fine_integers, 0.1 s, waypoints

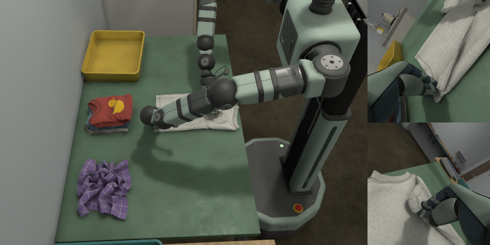R 354 14 806, -1 17 -98, -12 98 17, 0, tips 13 28 104, 18 40 105, 3 39 106, -11 38 102. L 578 60 802, 1 0 -100, 4 100 0, 0, tips 11 -35 105, 19 -43 106, 4 -44 106, -11 -39 102. Base. Camera 515 934 1920, -3 -62 -79, -100 5 -1
35393,1414,80648,1967,-31226,-2724,0,1325,2842,10423,1808,3975,10474,273,3912,10585,-1060,3847,10227,57754,6035,80156,696,31338,-71,0,1091,-3526,10546,1913,-4292,10581,366,-4360,10613,-1058,-3851,10211,0,0,0

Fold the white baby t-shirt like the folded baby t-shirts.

35432,2214,80447,1931,-31214,-2712,0,1676,5997,8864,1464,2128,9484,454,2909,10031,-1058,3913,10224,57777,6106,80144,628,31364,-99,0,1724,-7237,8527,1497,-2175,9528,419,-3170,9994,-1057,-3922,10209,34,10,2
